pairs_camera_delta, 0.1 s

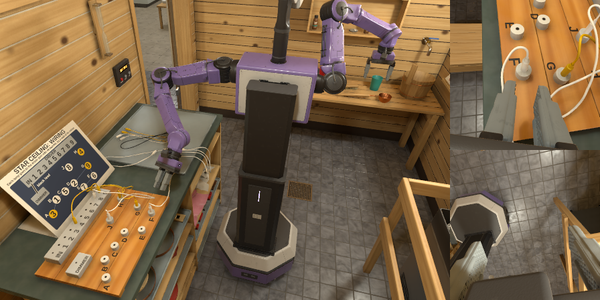R 762 -371 1551, -1 79 62, 97 16 -20, 94. L -266 149 1262, -36 93 -9, -87 -30 38, 23. Base. Camera 1023, 1 -79 -62

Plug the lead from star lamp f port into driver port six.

R: position x=+0 y=+0 z=+0 | L: position x=+0 y=-21 z=-5 rotation rx=+2.7 ry=+0.3 rz=-0.3 | base forward=+0 left=+0 turn_left=+0.0
